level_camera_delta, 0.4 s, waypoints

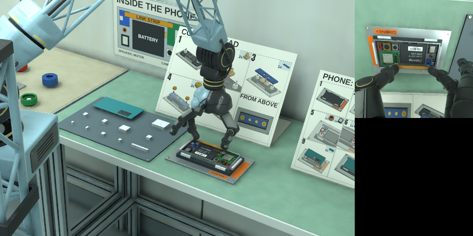R 127 922 1507, 0 100 0, -85 0 52, 73, tips 0 -50 174, 30 110 167, 0 47 175, -30 111 167. Camera 975, 2 49 87, 100 -3 0

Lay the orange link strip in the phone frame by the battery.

R501507500500500500485t500506499m500494499r500500500
